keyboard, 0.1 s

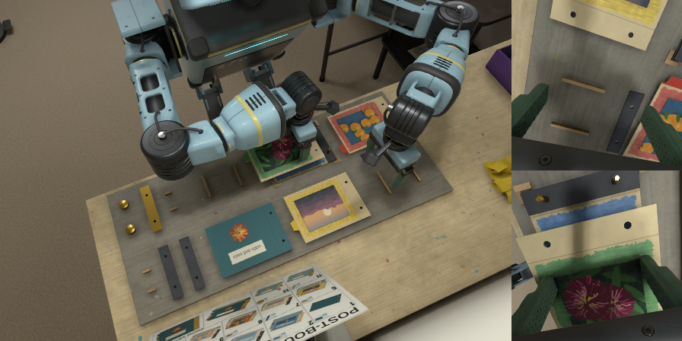R 67 881 530, -1 100 0, 38 1 -92, 91. L 280 854 441, 0 100 1, -46 0 89, 102. Base. Camera 954, -4 89 45, 100 4 0

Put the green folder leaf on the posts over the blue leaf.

R> d8 f6 w4 x10
